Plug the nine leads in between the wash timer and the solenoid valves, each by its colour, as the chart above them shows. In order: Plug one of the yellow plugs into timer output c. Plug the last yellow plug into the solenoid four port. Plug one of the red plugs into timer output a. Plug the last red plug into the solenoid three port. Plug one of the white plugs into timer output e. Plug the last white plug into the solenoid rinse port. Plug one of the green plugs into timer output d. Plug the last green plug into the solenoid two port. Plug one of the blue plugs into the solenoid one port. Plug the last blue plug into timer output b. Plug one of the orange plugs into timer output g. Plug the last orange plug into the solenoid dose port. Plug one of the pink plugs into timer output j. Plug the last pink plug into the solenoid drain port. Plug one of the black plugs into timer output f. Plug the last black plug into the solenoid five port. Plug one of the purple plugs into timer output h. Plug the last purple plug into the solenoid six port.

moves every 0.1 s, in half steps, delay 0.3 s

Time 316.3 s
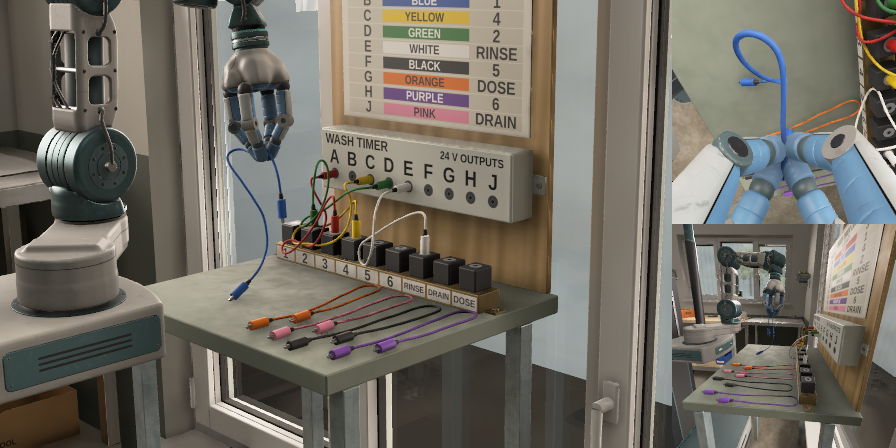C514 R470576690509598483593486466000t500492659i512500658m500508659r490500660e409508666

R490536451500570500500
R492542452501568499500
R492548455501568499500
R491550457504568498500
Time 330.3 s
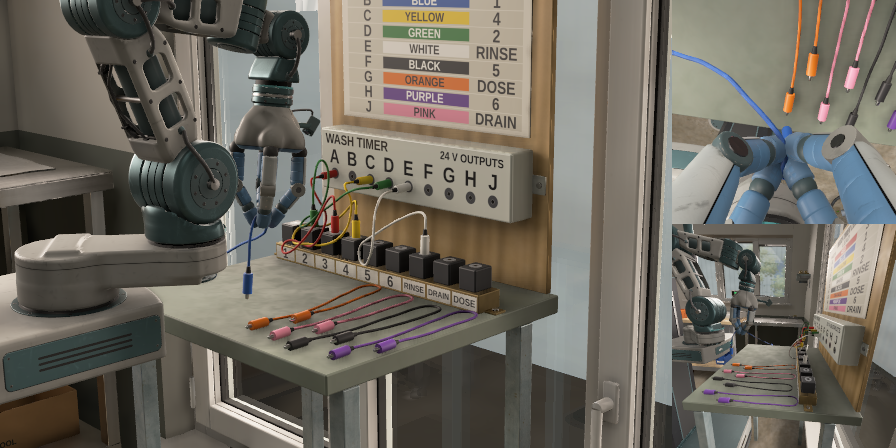C514 R473591648490599486514488402000t500492659i512500658m500508659r490500659e431513606

R508464500
R510462501499502501500
R511460502499504501500
R512460505499504501500
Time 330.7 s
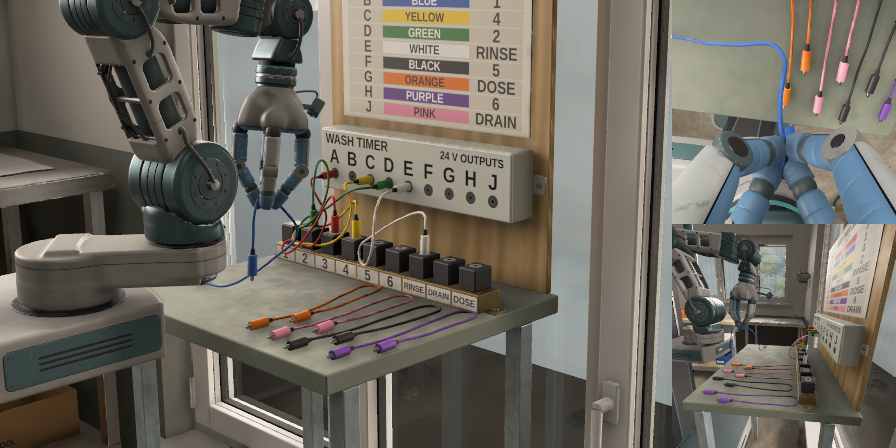C514 R474584648490599487512488401000t500492659i512500658m500508659r490500659e431513605

R512458505497504503500
R512458505497504503500
R512458505499504501500
R510458504499504501500
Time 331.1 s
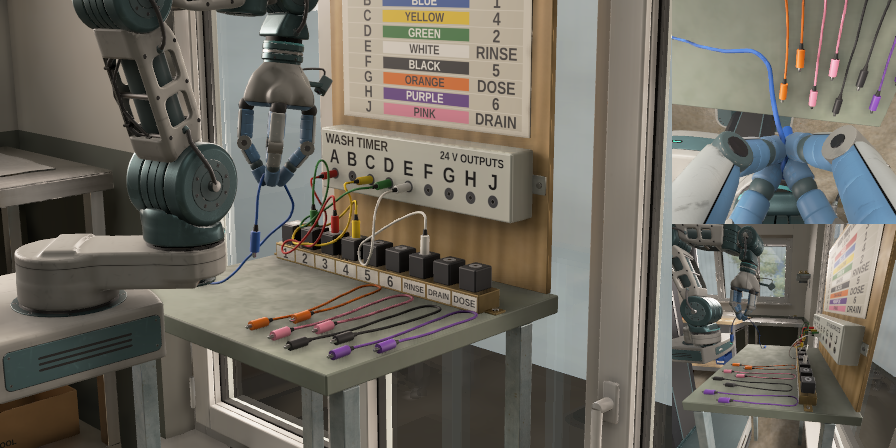C514 R477576648488598487509488401000t500492659i512500658m500508659r490500659e435511605

R511458502499504501500
R511464502499504501500
R507476501
R503486503
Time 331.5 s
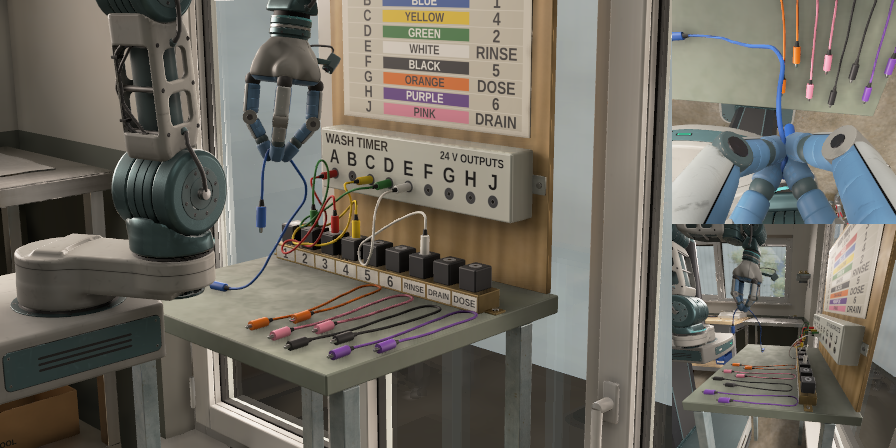C514 R479567649486598485507486401000t500492659i512500658m500508659r490500659e442508603

hold
hold
hold
hold
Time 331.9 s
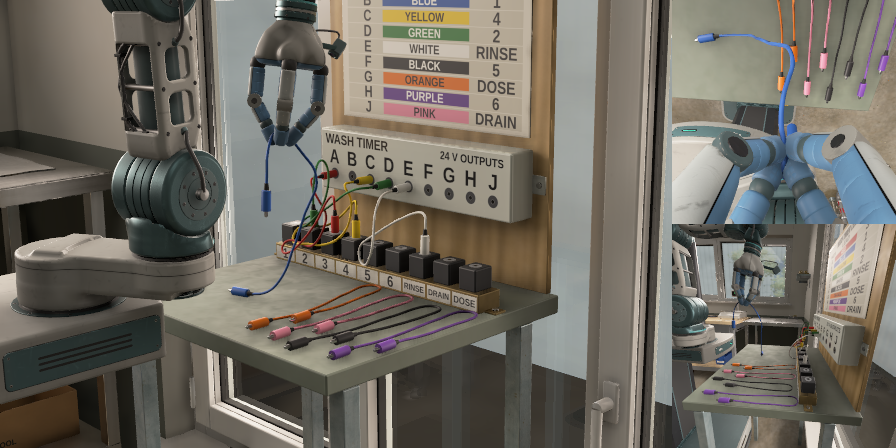C514 R480562650486598485505486401000t500492659i512500658m500508659r490500659e443508605

hold
hold
hold
hold
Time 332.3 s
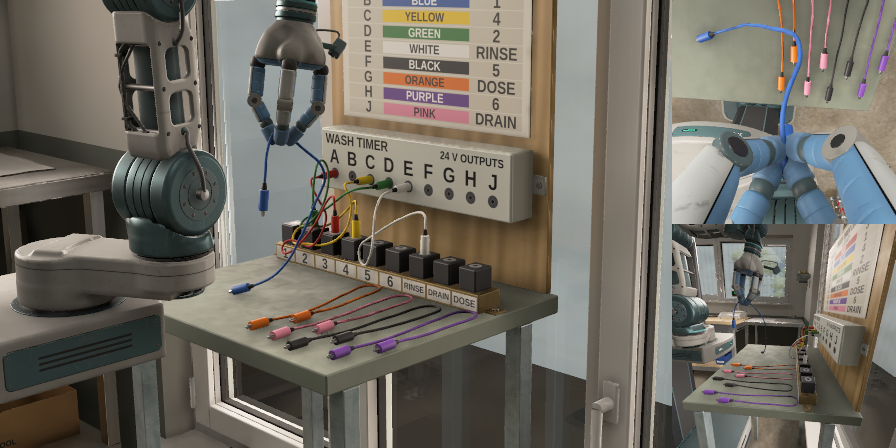C514 R480562650486598485505486401000t500492659i512500658m500508659r490500659e443508605

hold
hold
hold
hold
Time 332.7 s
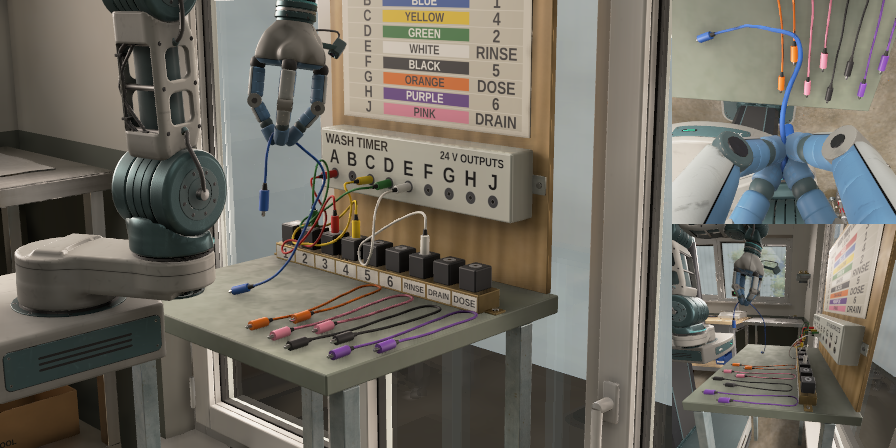C514 R480562650486598485505486401000t500492659i512500658m500508659r490500659e443508605

hold
R497508500500502500500
R492518503
R485534508500502500500
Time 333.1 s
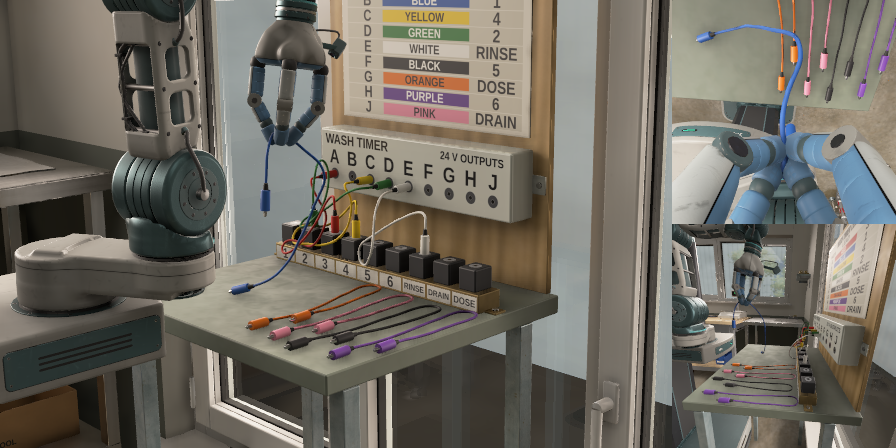C514 R480562650486598485505486401000t500492659i512500658m500508659r490500659e443508605

R482546511501504499500
R485546511e494506522
R486538509
R486536509499502499500
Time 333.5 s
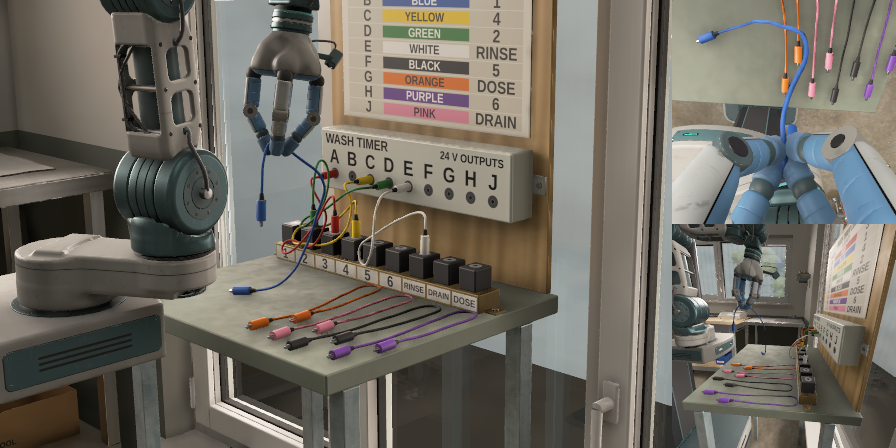C514 R478567651485598486504486401000t500492659i512500658m500508659r490500659e443508604

R485540508499504499500
R484542509
R481542510500502500500e428516553
R481548510501502499500
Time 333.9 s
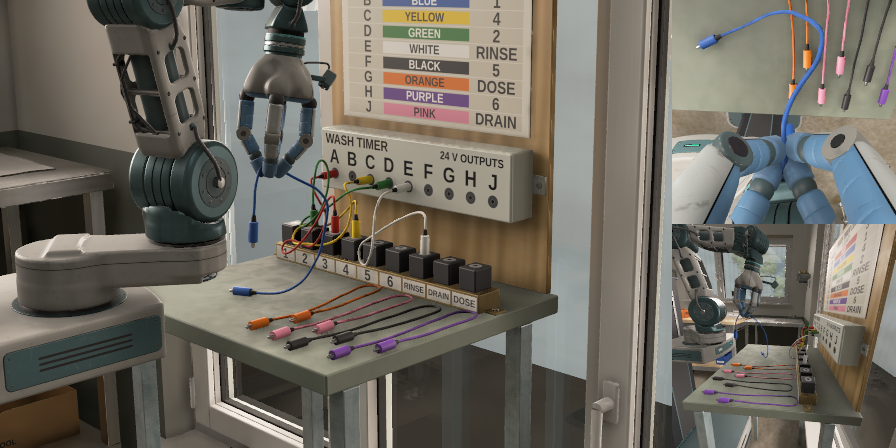C514 R475575652486598487502487401000t500492659i512500658m500508659r490500659e438510611

R481556510501504499500
R479560514
R481560512501502499500
R486550509503502497500
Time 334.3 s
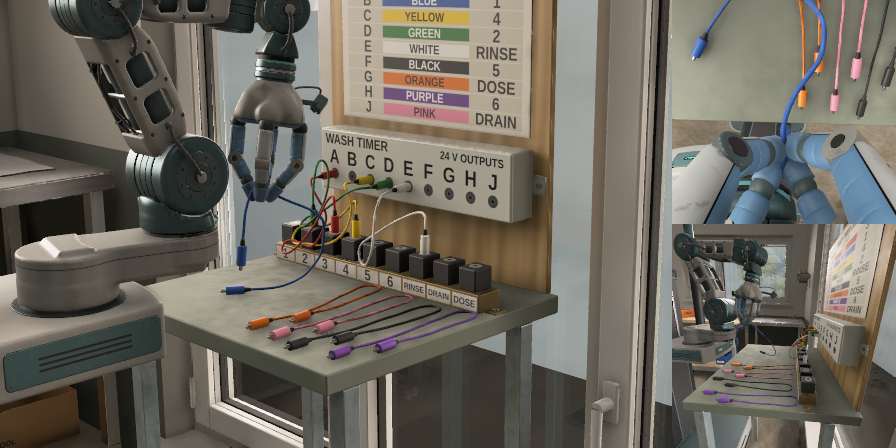C514 R472585654486598487500487401000t500492659i512500658m500508659r490500659e422514623

R492536506e480498531
R496526507e476492559
R496524507e472486591
R496526507e478482590
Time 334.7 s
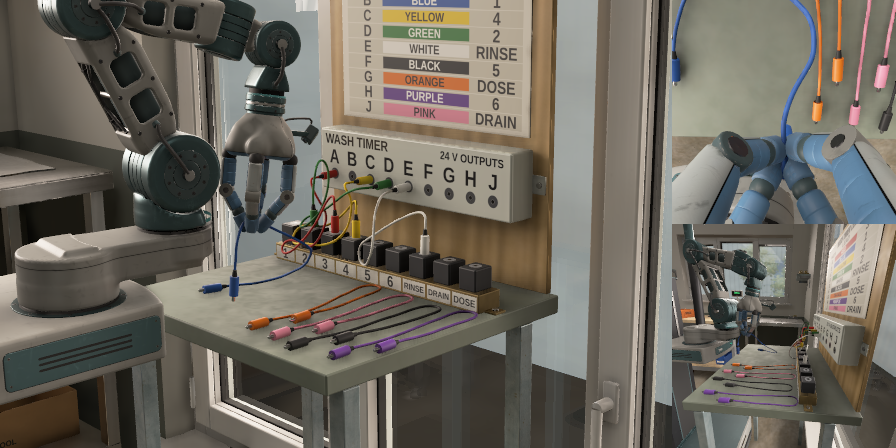C514 R468597657487598488498488401000t500492659i512500658m500508659r490500659e416514630

R499530510e499482564
R509534514e521484540
R519536517e536486532
R524534521e543488530
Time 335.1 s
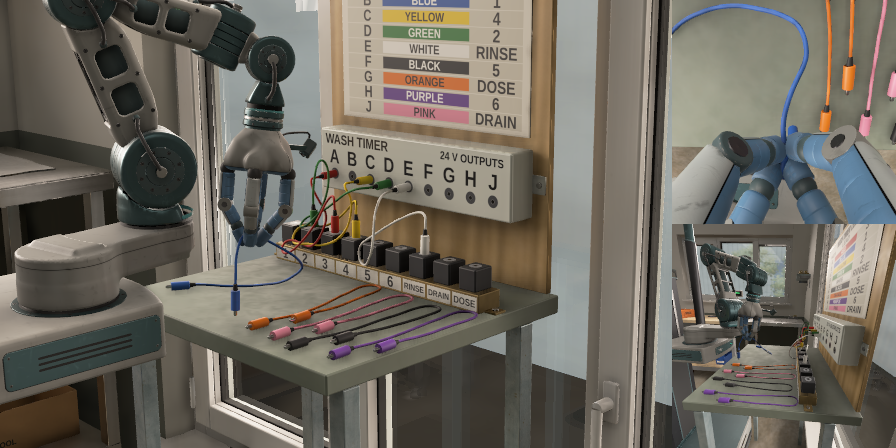C514 R467602659487598489498488401000t500492659i512500658m500508659r490500659e412512646

R524534524e546490530
R525534523e547492529
R527536524e547498529
R525536523e545502527
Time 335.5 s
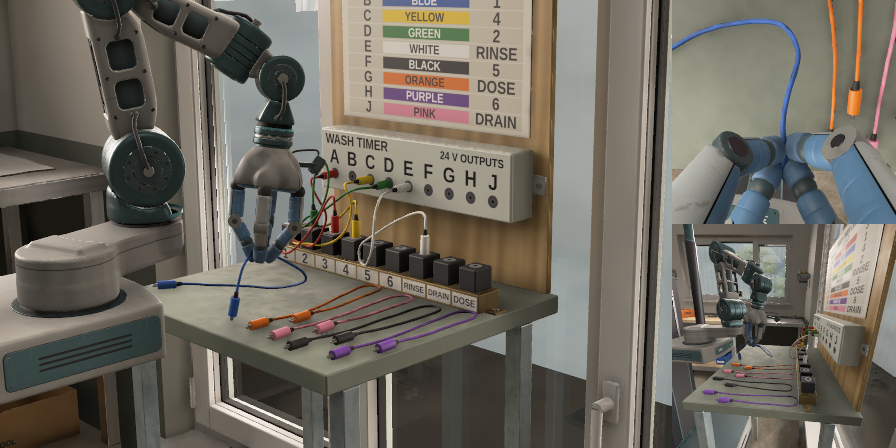C514 R472611663487598488498488401000t500492659i512500658m500508659r490500659e422508655

R522536523
R522534520
R521534519
R516528515
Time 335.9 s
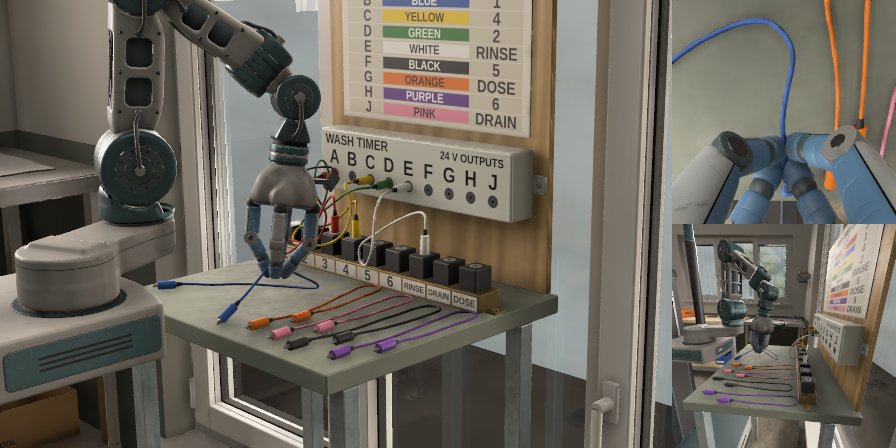C514 R476618667487598488498488401000t500492659i512500658m500508659r490500659e430508660

R512520511
R507512507
hold
hold
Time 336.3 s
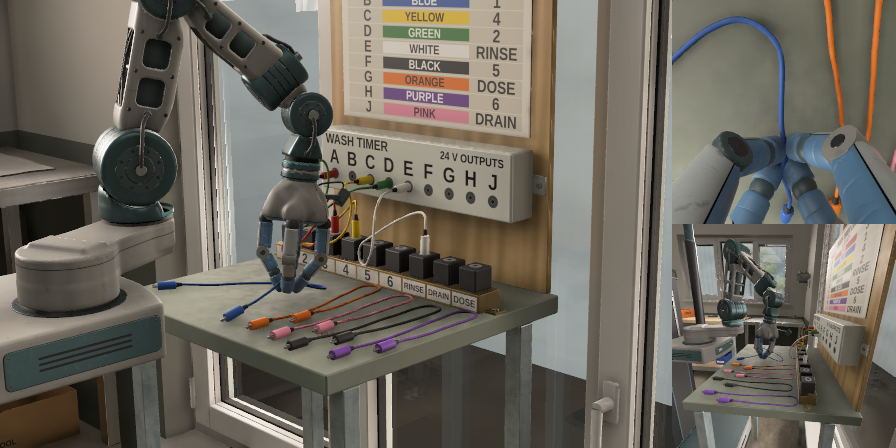C514 R480624671487598488498488401000t500492659i512500658m500508659r490500659e439509663

hold
hold
hold
hold
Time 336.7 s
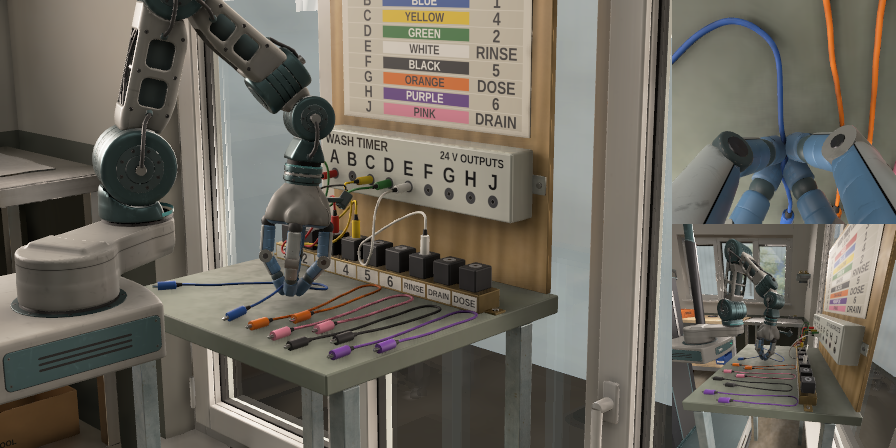C514 R481625672487598488498488401000t500492659i512500658m500508659r490500659e441510664

Rt500518488i474500482m500474481r528500480
Rt500503495i491500492m500492492r510500491
Rt500489498i507500498m500510498r492500497
Rt500485500i511500500m500515500r488500499
Rt500485501i511500501m500515501r488500500
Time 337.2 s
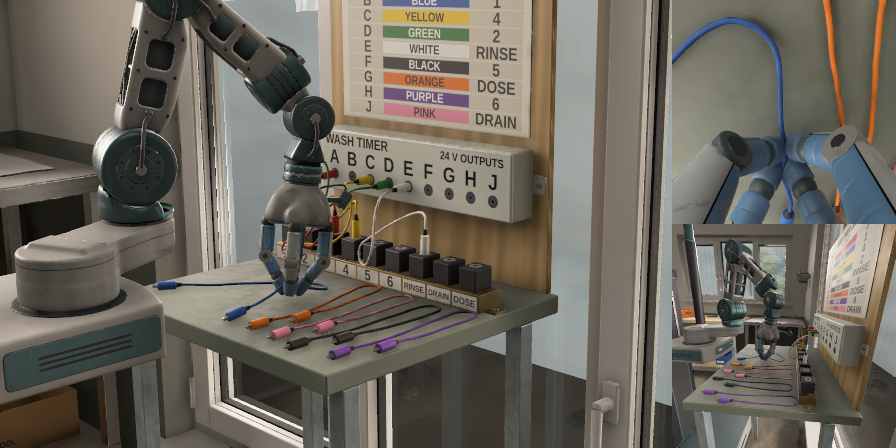C514 R481625672487598488498488401000t500492658i512500658m500508658r489500659e441510664

Rt500493501i507500501m500508501r493500501
Rt500499500i502500500
hold
Rt500501500
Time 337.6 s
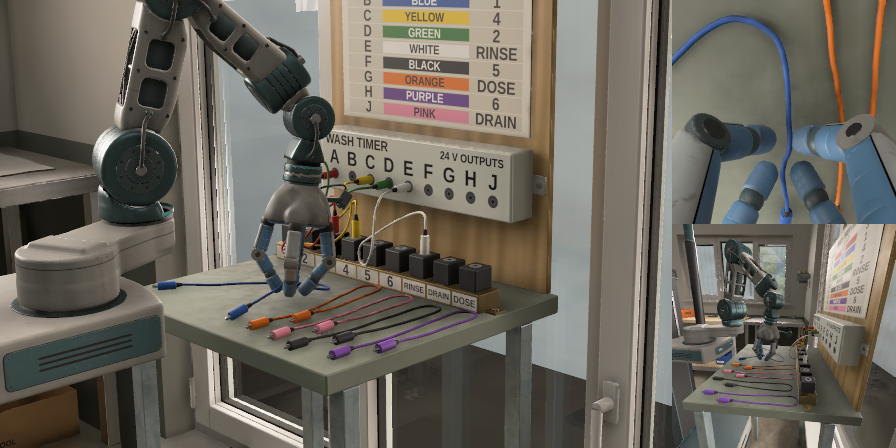C514 R481625672487598488498488401027t500477657i523500657m500522657r478500657e441510664

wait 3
R500498500
R500496500
R500494500
R500490500
R499478501
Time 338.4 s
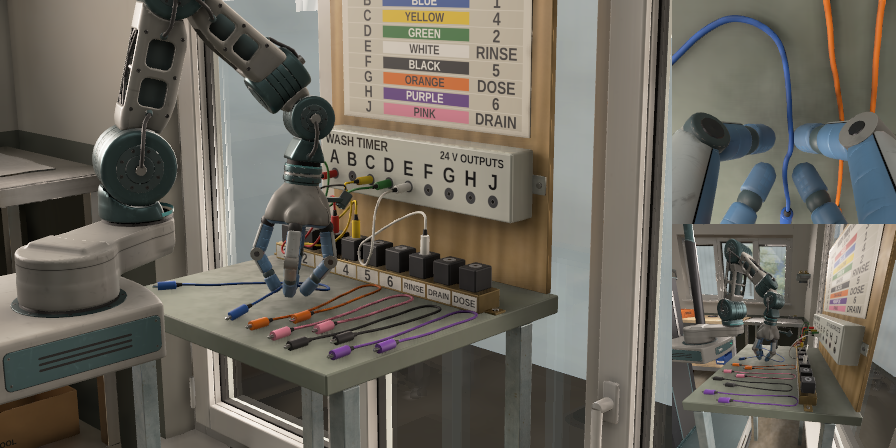C514 R481625672487598488498488401027t500477657i524500657m500523657r477500658e441510664

R497468503500502500500
R484464509500506503500
R467466516499512507500
R440476524498522514500
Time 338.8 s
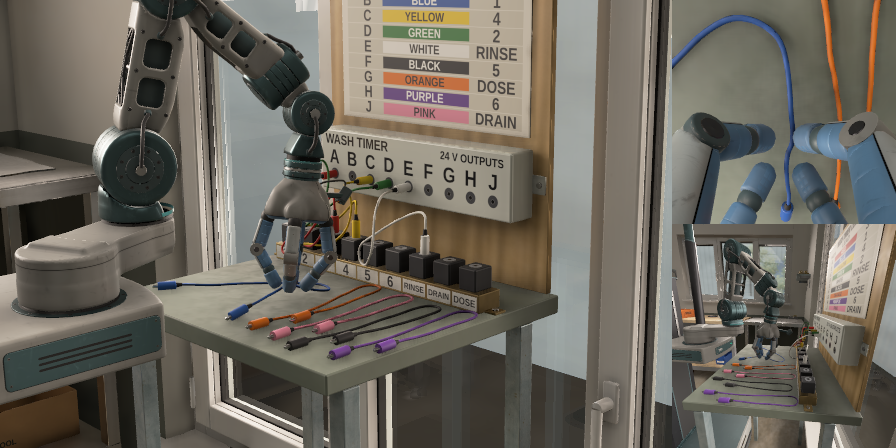C514 R481623672487598488498488401027t500477657i524500657m500523657r477500658e438509663

R415492534496530523500
R400504539493536529500
R396508541492540530500
R393508541490542532500
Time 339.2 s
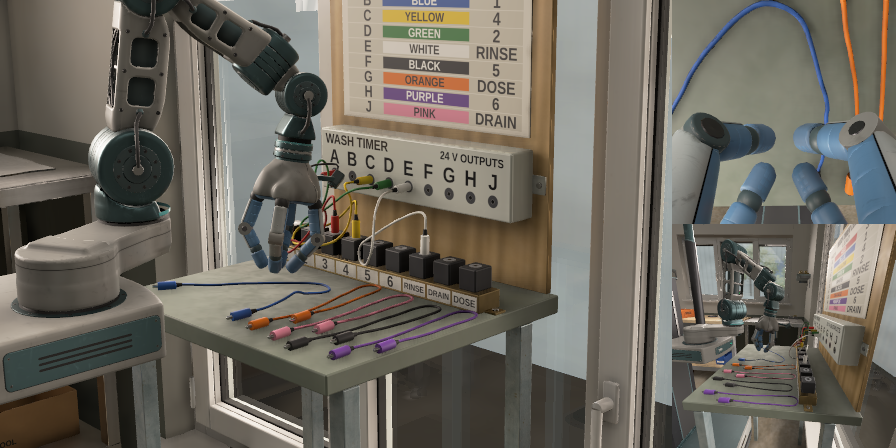C514 R473616675482598489490487401027t500477657i524500657m500523657r477500658e431508663

R390510541488540532500
R395510542486538530500e500514527
R402510541485534529500e503516527
R421508531487528523500e510514519
